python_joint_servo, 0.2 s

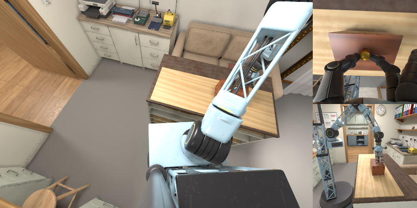R joints 30 44 -22 104 25 37 44, 515 -473 167, 0 1 -100, -36 -93 0, 25, tips 0 -25 176, 30 125 157, 0 23 179, -30 125 157. Torso joints 662. Camera 1 200 952, 43 -2 -90, -5 -100 0
arm.servo_j([0.521, 0.773, -0.377, 1.819, 0.444, 0.642, 0.774])
arm.gripper.move(0.025)
arm.move_thumb(0.000, -0.025, 0.176)
arm.move_index(0.030, 0.125, 0.157)
arm.move_middle(0.000, 0.023, 0.179)
arm.move_ring(-0.030, 0.125, 0.157)
torso.move(0.662)

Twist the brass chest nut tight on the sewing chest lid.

arm.servo_j([0.521, 0.774, -0.376, 1.816, 0.445, 0.642, 0.774])
arm.gripper.move(0.050)
arm.move_thumb(0.000, -0.039, 0.175)
arm.move_index(0.030, 0.124, 0.158)
arm.move_middle(0.000, 0.036, 0.178)
arm.move_ring(-0.030, 0.124, 0.158)
